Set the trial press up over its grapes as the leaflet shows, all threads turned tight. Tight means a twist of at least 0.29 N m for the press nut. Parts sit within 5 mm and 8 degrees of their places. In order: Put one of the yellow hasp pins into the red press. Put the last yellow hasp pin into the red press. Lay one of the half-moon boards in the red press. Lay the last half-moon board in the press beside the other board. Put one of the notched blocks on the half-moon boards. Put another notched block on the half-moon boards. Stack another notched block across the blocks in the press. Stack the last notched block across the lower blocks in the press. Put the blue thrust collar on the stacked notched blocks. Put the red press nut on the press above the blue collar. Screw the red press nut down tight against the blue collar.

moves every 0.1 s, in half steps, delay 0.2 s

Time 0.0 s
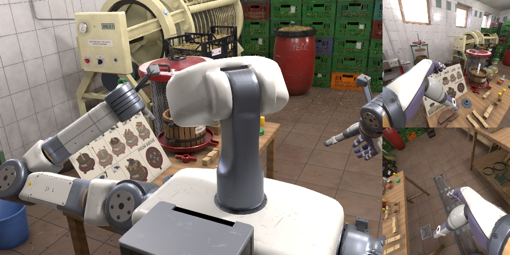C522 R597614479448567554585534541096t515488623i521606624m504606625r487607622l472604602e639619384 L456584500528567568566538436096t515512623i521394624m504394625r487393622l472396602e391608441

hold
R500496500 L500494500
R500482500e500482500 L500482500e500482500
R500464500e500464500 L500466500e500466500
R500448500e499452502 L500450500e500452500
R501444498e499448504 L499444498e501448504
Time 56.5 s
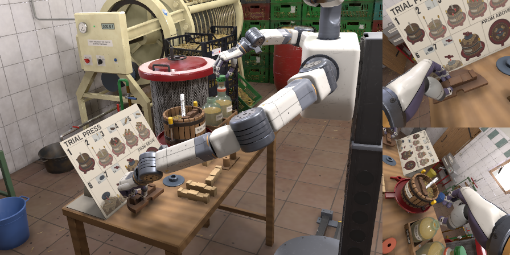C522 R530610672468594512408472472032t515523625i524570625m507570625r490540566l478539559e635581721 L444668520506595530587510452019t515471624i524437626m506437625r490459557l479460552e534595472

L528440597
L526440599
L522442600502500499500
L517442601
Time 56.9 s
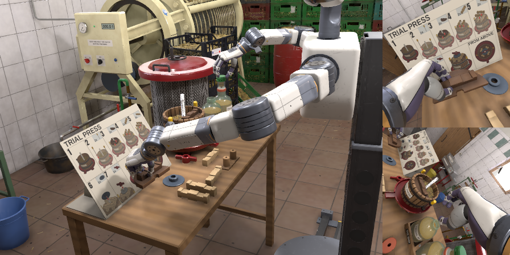C522 R530610672468594512408472472032t515523625i524570625m507570625r490540566l478539559e635581721 L449655537506595531587510452019t515471624i524438625m506437625r490458556l478458551e534586470

L513442599e469466537
L508440602e465462544
L505438601502498499500e463466550
L502440602e461470557
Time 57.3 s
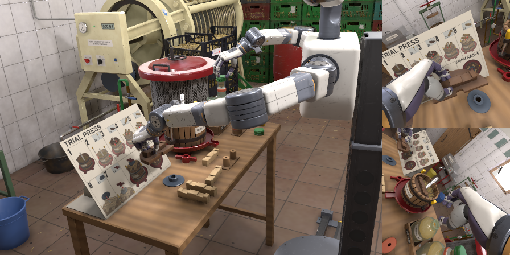C522 R530610672468594512408472472032t515523625i524570625m507570625r490540566l478539559e635581721 L453645555506595531587510452019t515471624i524438625m506437625r490458556l478458551e529580475

L500440602e461468564
L496444601
L495444605502500499500
L495448605
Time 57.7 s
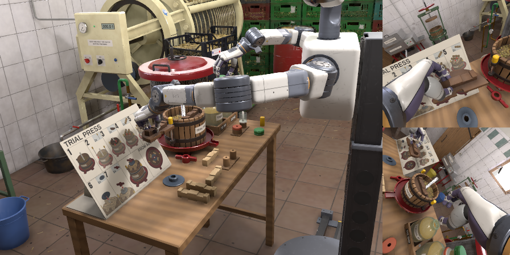C522 R530610672468594512408472472032t515523625i524570625m507570625r490540566l478539559e635581721 L454631578507594532588510453019t515471624i524438625m506437625r490458556l478458551e521573486

L498454608502498499500e470472585
L502462611e475470588
L506468612
L512480612
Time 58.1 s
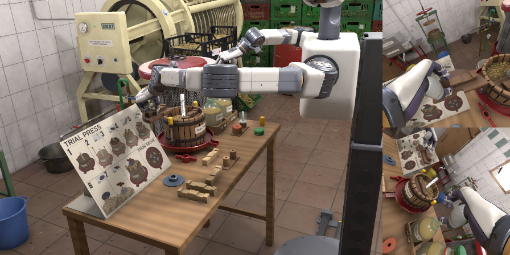C522 R530610672468594512408472472032t515523625i524570625m507570625r490540566l478539559e635581721 L453621600507594533588510453019t515471624i524438625m506437625r490458556l478458551e515568502

L518490611
L527504612502498501500e493492591
L533516609e497496593
L544532600e499504583
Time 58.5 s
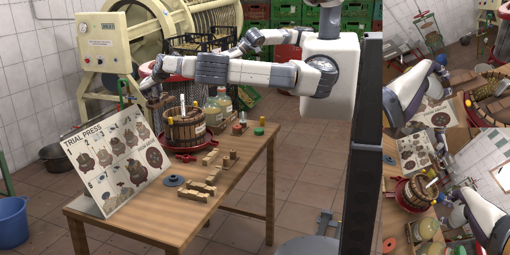C522 R530610672468594512408472472032t515523625i524570625m507570625r490540566l478539559e635581721 L455617623508594534588510454019t515471624i524438625m506437625r490458556l478458551e511565521

L551548585502500501500e501512571
L546558559
L538558527
L526544505
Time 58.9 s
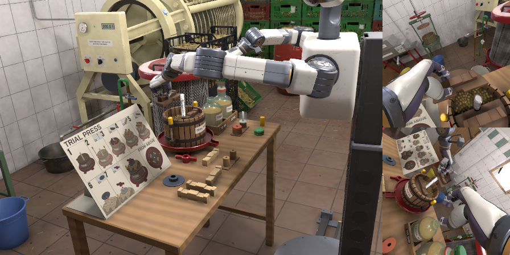C522 R530610673468594512408472472032t515523625i524570625m507570625r490540566l478539559e635581721 L463623643507594534588510454019t515471624i524438625m506437625r490458556l478458551e510566538

L516526496501500498500
L505508497
hold
hold
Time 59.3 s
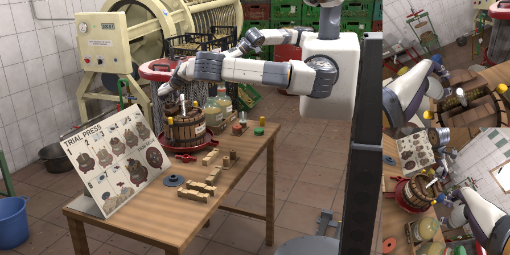C522 R530610672468594512408472472032t515523625i524570625m507570625r490540566l478539559e635581721 L469632647507594535588510454019t515471624i524438625m506437625r490458556l478458551e510569541

L500500500
hold
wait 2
L507506496499500498500
L513514489499498496500
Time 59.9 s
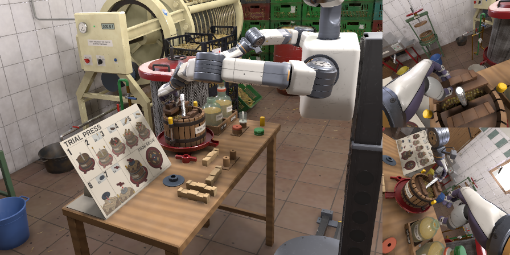C522 R530610672468594512408472472032t515523625i524570625m507570625r490540566l478539559e635581721 L469632647508593535589510455019t515471624i524438625m506437625r490458556l478458551e510570541

L513526489499498496500t504479493i498511496m500509497r500499500
L506532493499498496500
L502538499
L500536500e498518506
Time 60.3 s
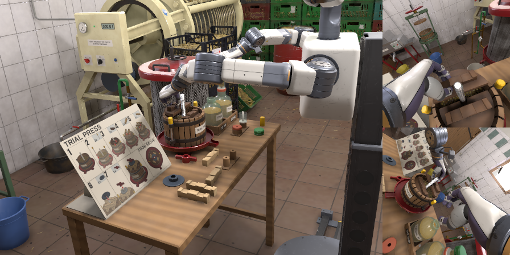C522 R530610672468594512408472472032t515523625i524570625m507570625r490540566l478539559e635581721 L471635645509594534589508455019t515471624i524438625m506437625r490458556l478458551e510571540

L502532499e499514504
L502526499e499512502
L501518498e500508500
L500510500t502484495i498509497m499507497
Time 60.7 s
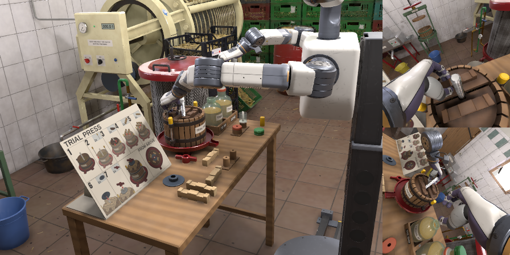C522 R530610672468594512408472472032t515523625i524570625m507570625r490540566l478539559e635581721 L472642645510594534589506455019t516471624i524438625m507437625r490457556l478458551e509574541

L500504500t501494499i499503499m500502499
Lt500501500i500499500m500499500
Lt500503500i501497500m500496500
Lt500504500i500495500m500495500
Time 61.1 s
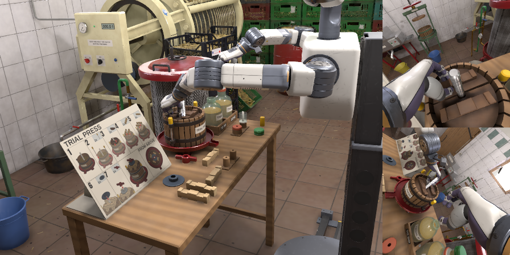C522 R530610672468594512408472472032t515523625i524570625m507570625r490540566l478539559e635581721 L472645645510594534589506455019t516472624i523437625m506438625r490457556l478458551e509576541

Lt500505500i500493500m500493500r500501502l500501504
Lt500502500i500495500m500495500r500502506l500501503
Lr500501505l501502506
Lr500501503l500500503
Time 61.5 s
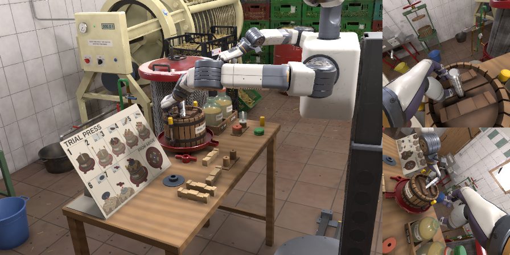C522 R530610672468594512408472472032t515523625i524570625m507570625r490540566l478539559e635581721 L472645645510594534589506455028t515476624i524432625m507433625r490458557l478459551e509576541

Lm499497501r500500502l500500503
Lr500500502l500500502
Lm499496501r500500502
Lr500500502
